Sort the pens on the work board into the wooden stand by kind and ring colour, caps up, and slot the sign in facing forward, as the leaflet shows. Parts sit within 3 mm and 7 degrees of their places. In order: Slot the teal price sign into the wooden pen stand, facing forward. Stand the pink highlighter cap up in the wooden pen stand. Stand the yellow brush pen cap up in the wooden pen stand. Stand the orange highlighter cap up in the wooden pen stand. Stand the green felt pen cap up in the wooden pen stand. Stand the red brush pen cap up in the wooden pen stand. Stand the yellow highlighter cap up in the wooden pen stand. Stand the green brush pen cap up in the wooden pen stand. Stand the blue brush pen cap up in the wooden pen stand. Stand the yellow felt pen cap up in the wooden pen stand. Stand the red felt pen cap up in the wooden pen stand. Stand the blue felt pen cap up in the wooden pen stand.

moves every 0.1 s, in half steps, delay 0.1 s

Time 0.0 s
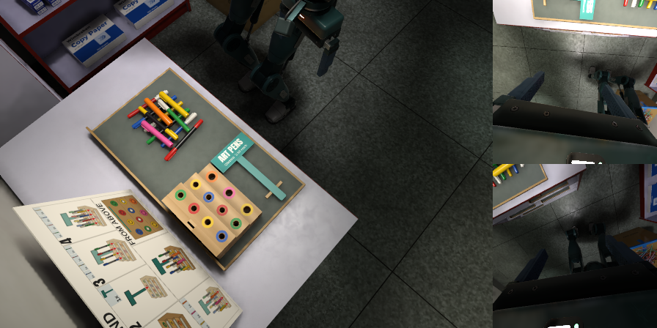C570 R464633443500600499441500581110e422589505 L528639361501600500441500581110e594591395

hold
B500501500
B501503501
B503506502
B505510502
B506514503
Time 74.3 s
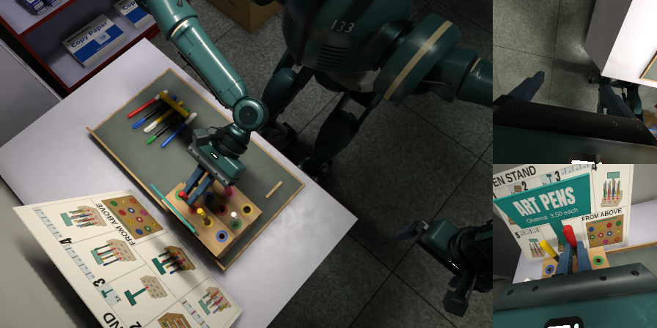C570 R467662289438547437429500570010e458614381 L583662259501600500429500571110e643614303

R500512500
R500510500
R499510502
R499510502
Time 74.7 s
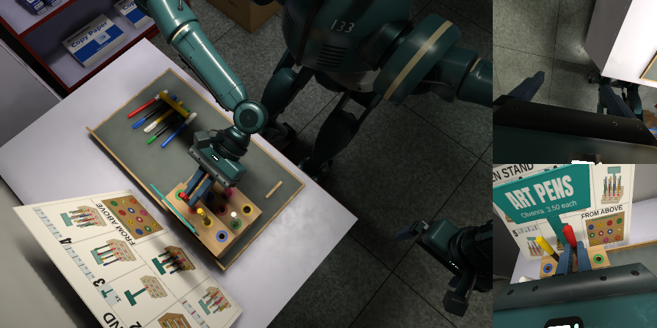C570 R467664289438547437429500570010e457615381 L583662259501600500429500571110e643614303

R500506500
hold
hold
R500500500500500500514
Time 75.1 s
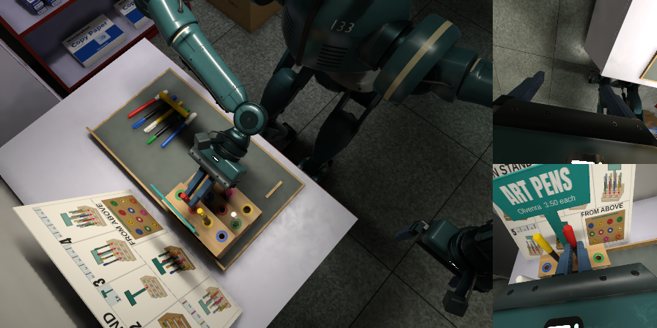C570 R467665289438547437429500570010e457616380 L583662259501600500429500571110e643614303

hold
hold
hold
hold
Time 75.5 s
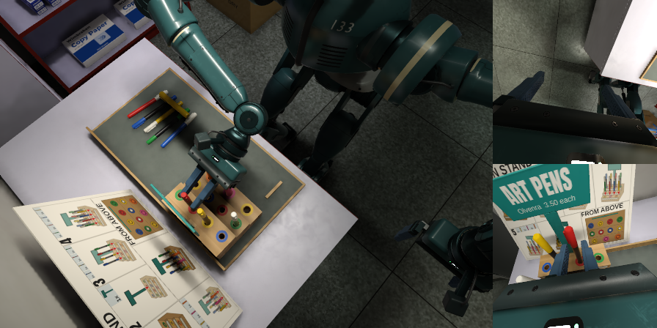C570 R467665289438547437429500570024e457616380 L583662259501600500429500571110e643614303

hold
hold
R507494513
R516488531501502498500
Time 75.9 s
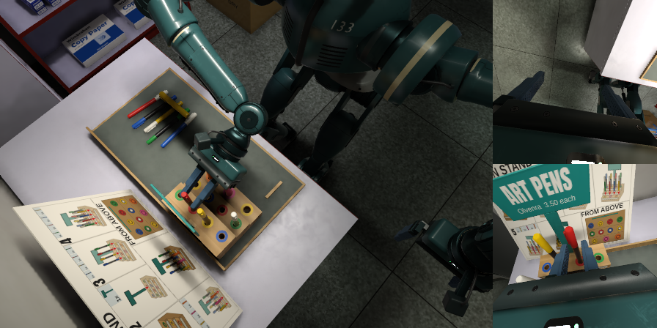C570 R467664290438547437429500570024e457615381 L583663259501600500429500571110e643614303

R514484565508510493500
R508490599514522486500
R489502615524540468500
R473514620532558451500
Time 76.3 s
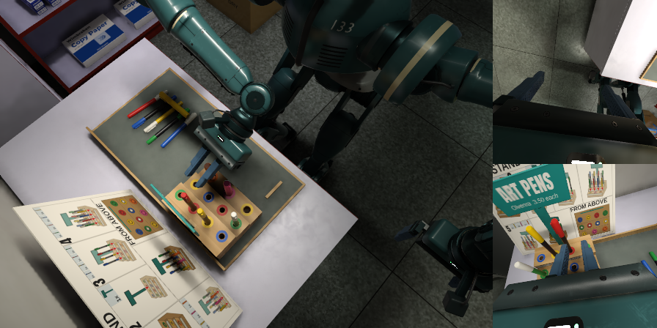C570 R468663309436561454442501581024e453611388 L583662260501600500429500571110e643614303

R464522615532566438500
R459526608526568433500
R453528603517568431500
R451532599510566431500
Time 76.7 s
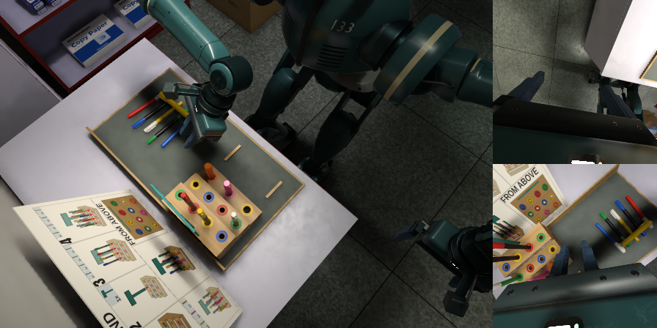C570 R461667330457590491482501598024e442617401 L583662259501600500429500571110e643614303

R451532596500566433500
R451532592492566434500
R455532584485560439500
R456532580480556445500
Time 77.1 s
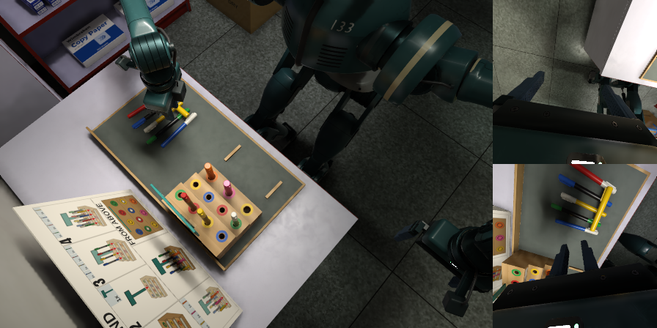C570 R449674351505600498532501595024e431630430 L583662259500600500429500571110e643614303

R456534580476552453500
R457536579475546461500
R465538569482530475500
R473540555490516487500
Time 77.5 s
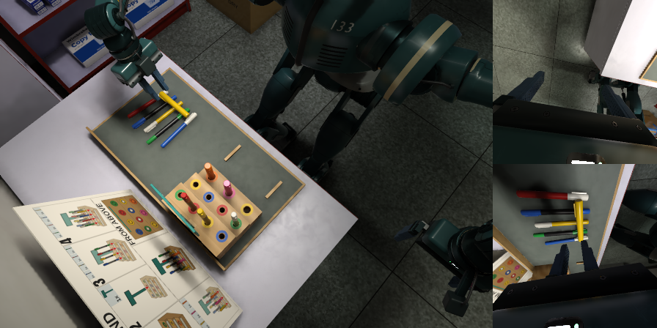C570 R439683370534590471565500576024e435640460 L583662260500600500429500571110e643614303

R484534533497508495500
R494526513
R500516503500500500500
hold
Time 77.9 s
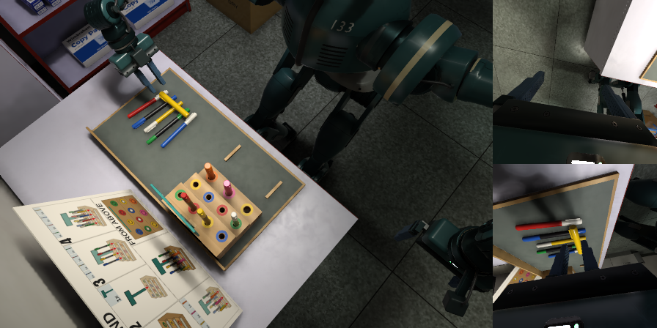C570 R437689375535588468568500573024e437642465 L583662259501600500429500571110e643614303

hold
hold
R500500500
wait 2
R503510497
R508520493
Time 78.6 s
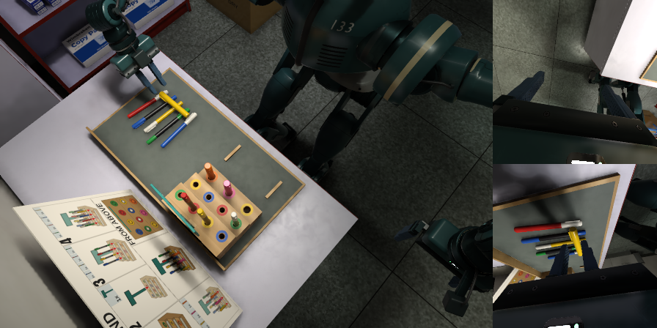C570 R437690375535588468568500574024e437642465 L583662259501600500429500571110e643614303

R510526490e497498495
R510526490
R509524492
R508520493
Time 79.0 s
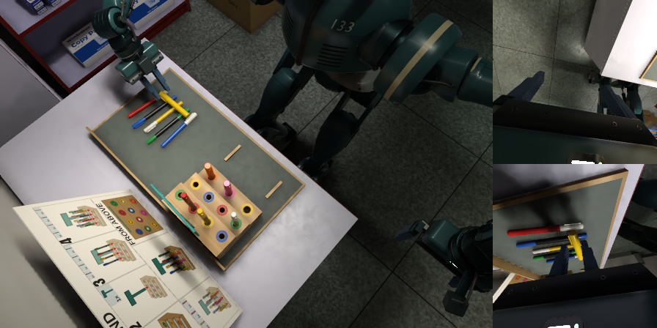C570 R439696373535588468568500574024e437643463 L583662259501600500429500571110e643614303

R507514495
R505510497
hold
hold
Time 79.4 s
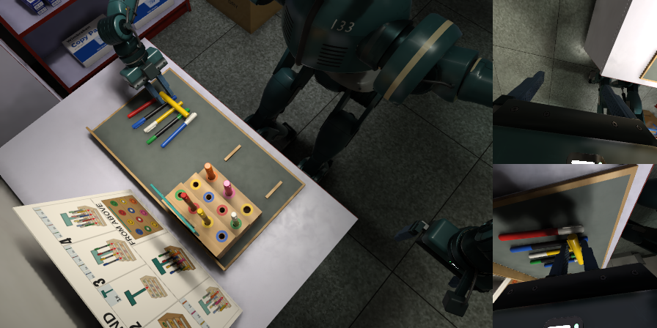C570 R440698372535588468568500574024e436643463 L583662259501600500429500571110e643614303

hold
R500500500500500500476
hold
hold
hold
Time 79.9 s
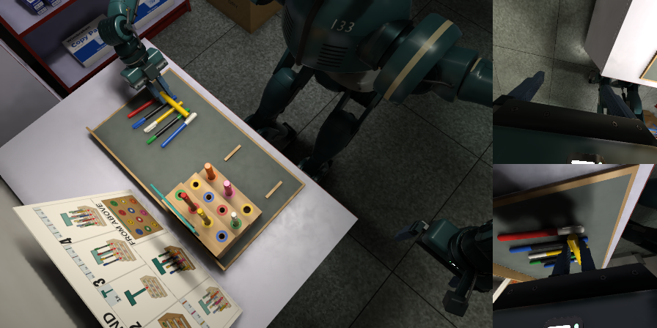C570 R441698372535588468568500574017e436643463 L583662259501600500429500571110e643614303

R500492500
R501476498
R510452490500496503500
R528428481505490507500
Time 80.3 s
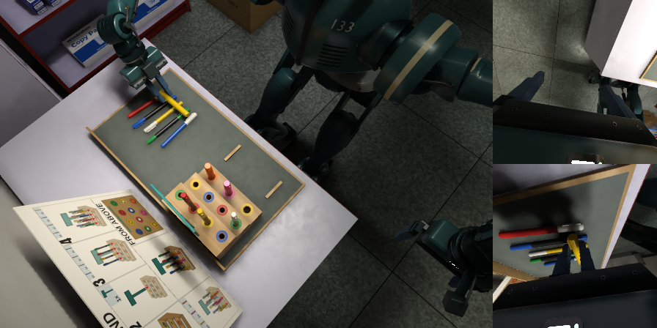C570 R441692371534589469567500574017e436642462 L583662260501600500429500571110e643614303

R548424466513480516500
R566436456520466526500e474458402
R576450448522454536500
R577466446522448543500
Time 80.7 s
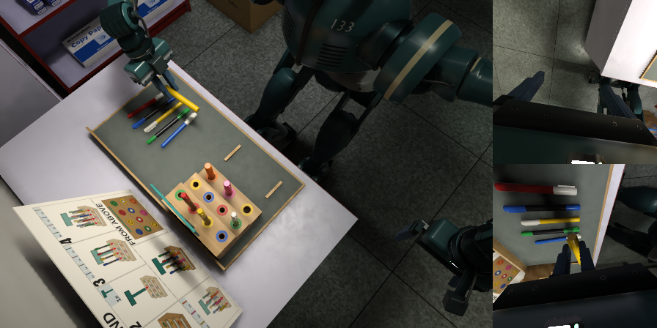C570 R453679363525596485551501586017e431634442 L583663259501600500429500571110e643614303

R578476442518444548500
R576480438512442548500
R575478427506440553500e548438351
R572478417499438558500e570434356
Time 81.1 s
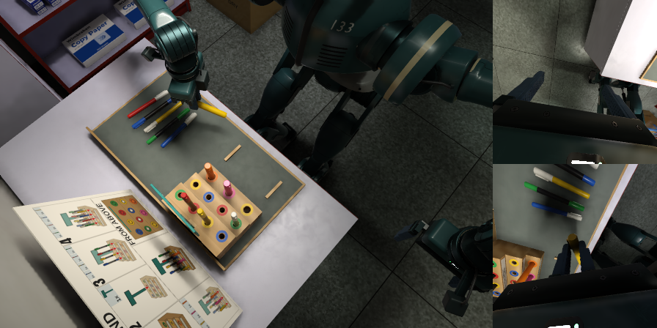C570 R472673348485599500504501600017e437621409 L583662259501600500429500571110e643614303

R567478405492434561500
R560478397485432560500
R554476389476432558500
R543476383469430555500
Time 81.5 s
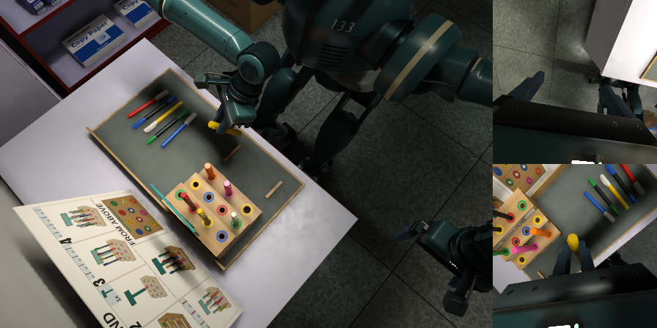C570 R485668328450584478460500592017e456611385 L583663259501600500429500571110e643614303

R538480379464434548500
R536482375463440540500
R535490384470454527500
R528502405480472515500
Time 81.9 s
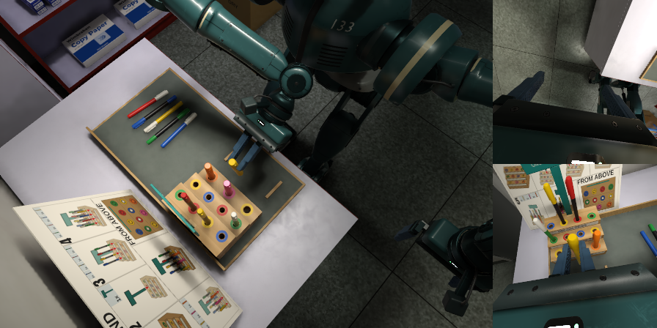C570 R494664299447551433421499562017e466610376 L583662259501600500429500571110e643614303

R519510435491486505500
R509514466
R501514486498498499500
R499510494
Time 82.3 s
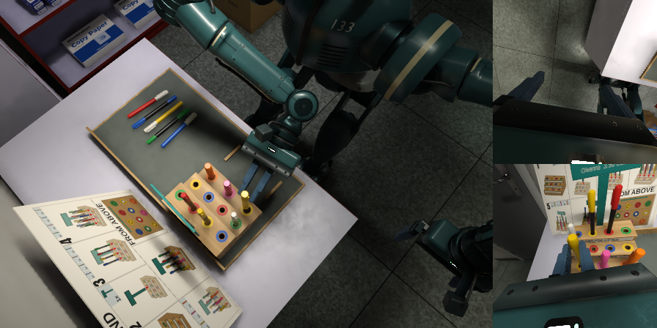C570 R497666289450546427418500557017e469613372 L583662259501600500429500571110e643614303

hold
hold
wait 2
R500502500
R502506501
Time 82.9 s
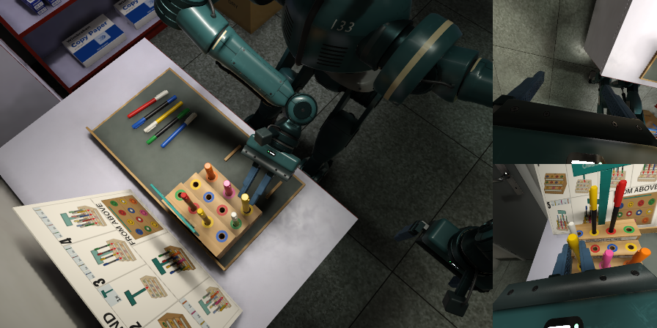C570 R497667289450547427417500556017e469613372 L583662259501600500429500571110e643614303

R503510503
R502512501
R500512500
R500512500
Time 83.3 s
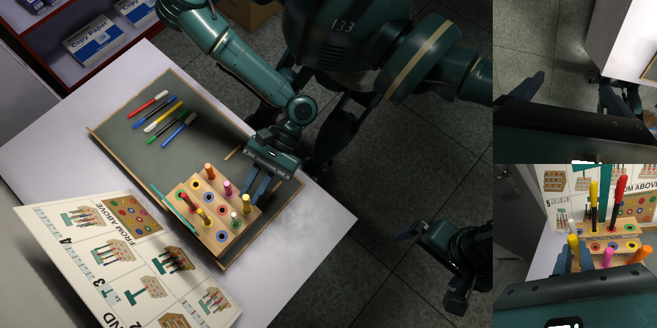C570 R498669289450547427417500556017e470615371 L583662259501600500429500571110e643614303

R500512500
R500512500
R502510501
R502510501
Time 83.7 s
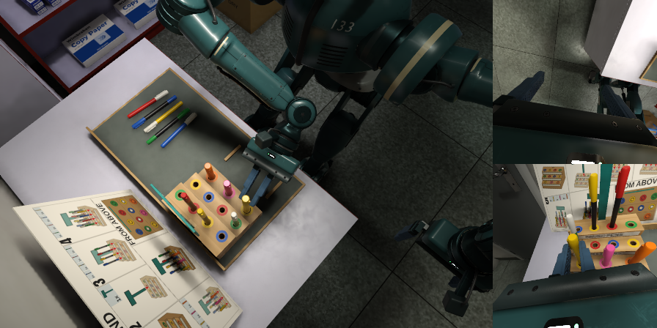C570 R498672290450547427418500557017e470616371 L583662259501600500429500571110e643614303

R500512500
R500512500
R500512500
R500512500
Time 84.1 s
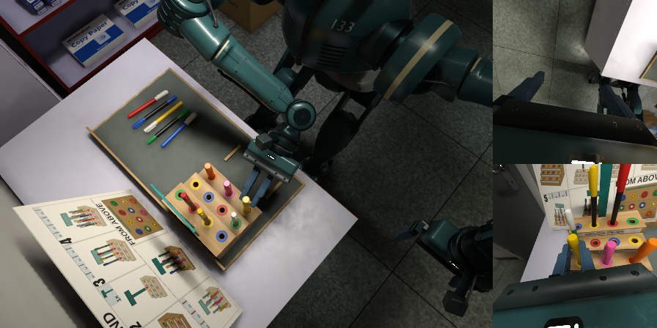C570 R498674290450547427417500556017e470617370 L583662259501600500429500571110e643614303

R500510500
R500510500
R500510500
R500510500
